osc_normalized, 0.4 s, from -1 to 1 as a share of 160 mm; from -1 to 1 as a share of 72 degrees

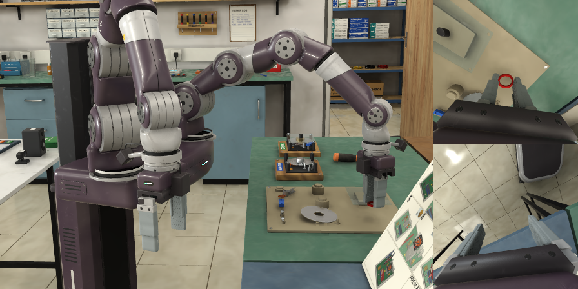R 286 -383 139, 0 0 -100, 0 100 0, 94. L 566 189 50, 0 0 -100, 70 -72 0, 32. Base. Camera 770 -1222 529, -40 89 -23, 91 41 -2

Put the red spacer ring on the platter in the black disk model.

[-0.002, 0.002, 0.002, 0.000, 0.000, 0.000, -1.00, -0.321, 0.417, 0.106, 0.001, 0.003, 0.139, 0.40, 0.000, 0.000, 0.000]
